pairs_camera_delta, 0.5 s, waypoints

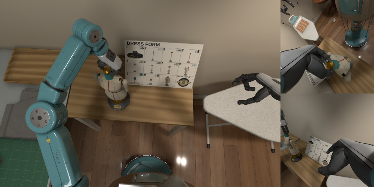R 347 -6 648, -56 33 76, -10 -94 33, 37, tips 15 11 124, 15 82 125, 6 43 74. L -135 -98 753, -35 19 92, -91 -32 -28, 24, tips 15 -26 124, 24 -66 125, 6 -64 125. Base. Camera 1095, -1 -33 -95

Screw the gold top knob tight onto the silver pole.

R: position x=+0 y=+0 z=+0 grip=-1 thumb thumb_x=+0 thumb_y=+0 thumb_z=+0 index index_x=+0 index_y=+0 index_z=+0 middle middle_x=+0 middle_y=+0 middle_z=+0 | L: position x=-1 y=+1 z=-2 rotation rx=+0.4 ry=+17.9 rz=+52.0 grip=-15 thumb thumb_x=+1 thumb_y=-8 thumb_z=-2 index index_x=-1 index_y=+6 index_z=-2 middle middle_x=+0 middle_y=+2 middle_z=-1
